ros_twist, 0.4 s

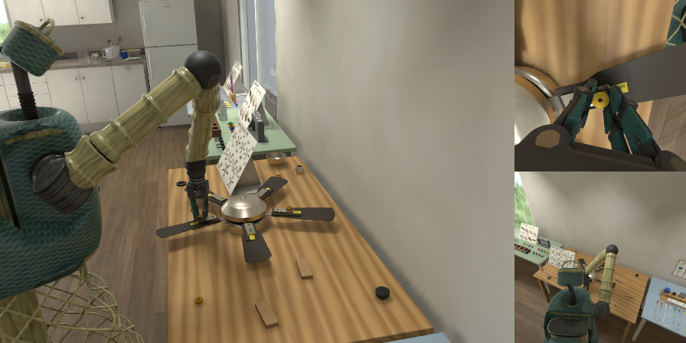R 575 -18 863, 0 0 -100, -77 63 0, 23. Base. Camera -87 -1488 1708, 50 78 -39, 83 -55 -4

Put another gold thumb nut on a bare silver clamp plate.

twist: {linear: {x: 0.002, y: 0.001, z: 0.000}, angular: {x: 0.00, y: 0.01, z: -0.77}}
gripper: {position: 0.014}
cmd_vel: {linear: {x: 0.000, y: 0.000}, angular: {z: 0.000}}
